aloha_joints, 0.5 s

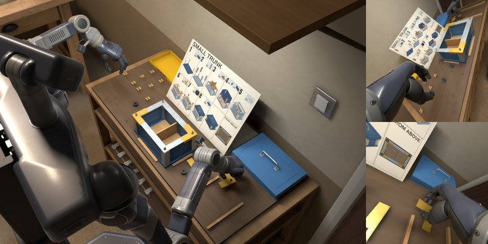R joints 32 27 -58 88 0 -72 39, 546 -147 44, 0 0 -100, 99 -16 0, 22, tips 15 29 124, 23 66 125, 7 66 125, -10 43 56, -22 41 51. L joints 94 85 -89 85 115 -68 -55, 415 452 218, 0 0 -100, -76 65 0, 33, tips 15 -22 124, 24 -70 125, 6 -71 125, -10 -40 66, -21 -39 60. Torso joints 653. Base. Camera -33 -646 1222, 38 53 -76, 81 -59 0
[1.647, 1.491, -1.546, 1.483, 2.010, -1.187, -0.967, 0.34, 0.015, -0.022, 0.124, 0.024, -0.070, 0.125, 0.006, -0.071, 0.125, -0.010, -0.040, 0.066, -0.021, -0.039, 0.060, 0.553, 0.467, -1.016, 1.540, 0.003, -1.262, 0.683, 0.23, 0.015, 0.029, 0.124, 0.023, 0.066, 0.125, 0.007, 0.066, 0.125, -0.010, 0.043, 0.056, -0.022, 0.041, 0.051, 0.653, 0.000, 0.000, 0.000]

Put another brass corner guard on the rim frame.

[1.647, 1.491, -1.546, 1.483, 2.010, -1.187, -0.967, 0.35, 0.015, -0.022, 0.124, 0.024, -0.070, 0.125, 0.006, -0.071, 0.125, -0.010, -0.040, 0.066, -0.021, -0.039, 0.060, 0.548, 0.478, -1.009, 1.554, 0.012, -1.284, 0.680, 0.07, 0.016, 0.035, 0.123, 0.023, 0.062, 0.124, 0.006, 0.062, 0.124, -0.010, 0.043, 0.057, -0.022, 0.041, 0.051, 0.653, 0.000, 0.000, 0.000]
